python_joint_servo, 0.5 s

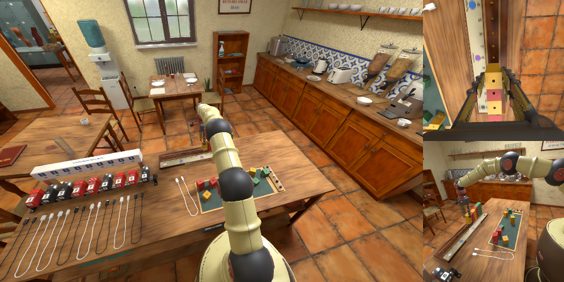R joints 25 54 15 45 0 66 87, 760 -341 145, 0 0 -100, 92 -38 -1, 39. Torso joints 250. Base. Camera 48 136 947, 57 -45 -69, -61 -79 0
arm.servo_j([0.439, 0.934, 0.260, 0.789, 0.003, 1.156, 1.522])
arm.gripper.move(0.039)
torso.move(0.250)
base.move(0.000, 0.000, 0.000)

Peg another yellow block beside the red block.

arm.servo_j([0.442, 0.936, 0.264, 0.791, 0.003, 1.148, 1.519])
arm.gripper.move(0.030)
